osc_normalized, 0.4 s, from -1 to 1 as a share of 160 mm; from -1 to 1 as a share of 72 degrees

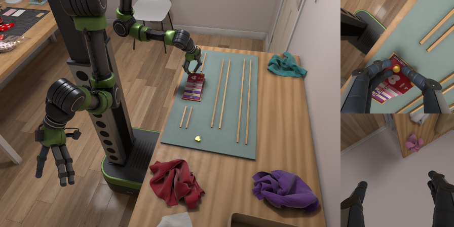R 118 -687 355, 16 -74 -65, 90 -16 41, 126, tips 0 -75 146, 12 74 147, -12 74 147. L 364 205 72, -1 -1 -100, 81 59 -1, 18, tips 0 17 146, 12 -20 147, -12 -15 146. Base. Camera 547 -933 985, -19 64 -74, 97 24 -4

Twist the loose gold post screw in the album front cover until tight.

[0.000, 0.000, 0.000, 0.000, 0.000, 0.000, -1.00, 0.000, 0.000, 0.000, 0.000, 0.000, 0.000, 0.000, 0.000, 0.000, -0.016, 0.005, 0.002, 0.001, 0.002, 0.627, 0.76, 0.000, -0.032, 0.000, 0.000, 0.033, 0.000, 0.000, 0.028, 0.000, 0.000, 0.000, 0.000]
